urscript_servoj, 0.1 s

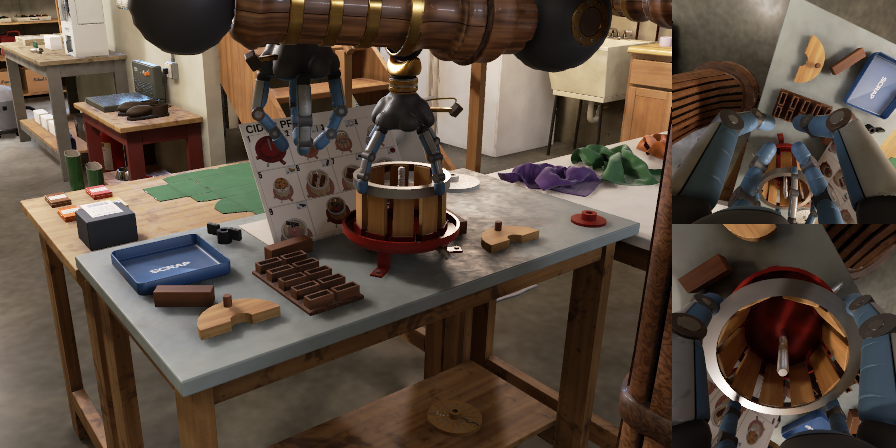R joints 25 91 -101 109 87 -79 -6, 590 7 180, 0 0 -100, 0 100 0, 195, tips 0 -111 177, 109 -1 178, 0 109 178, -111 -1 178. L joints 75 94 -81 132 99 -94 -62, 494 338 329, 0 0 -100, 50 87 0, 41, tips 0 30 179, 30 0 179, 0 -30 179, -30 0 178. Torso joints 403. Camera -432 1005 605, 73 -58 -35, -63 -78 -1
servoj([0.4394, 1.5880, -1.7565, 1.9042, 1.5209, -1.3874, -0.1019]) # right
rq_move(0) # right
set_thumb([0.000, -0.111, 0.177]) # right
set_index([0.109, -0.001, 0.178]) # right
set_middle([0.000, 0.109, 0.178]) # right
set_ring([-0.111, -0.001, 0.178]) # right
servoj([1.3082, 1.6362, -1.4095, 2.3064, 1.7219, -1.6469, -1.0807]) # left
rq_move(202) # left
set_thumb([0.000, 0.030, 0.179]) # left
set_index([0.030, 0.000, 0.179]) # left
set_middle([0.000, -0.030, 0.179]) # left
set_ring([-0.030, 0.000, 0.178]) # left
set_torso([0.403])

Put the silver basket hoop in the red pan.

servoj([0.4399, 1.5844, -1.7599, 1.9028, 1.5188, -1.3853, -0.1030]) # right
rq_move(12) # right
set_thumb([0.000, -0.106, 0.179]) # right
set_index([0.101, -0.001, 0.181]) # right
set_middle([0.000, 0.102, 0.181]) # right
set_ring([-0.102, -0.001, 0.181]) # right
servoj([1.3077, 1.6370, -1.4084, 2.3054, 1.7231, -1.6475, -1.0810]) # left
rq_move(203) # left
set_thumb([0.000, 0.030, 0.178]) # left
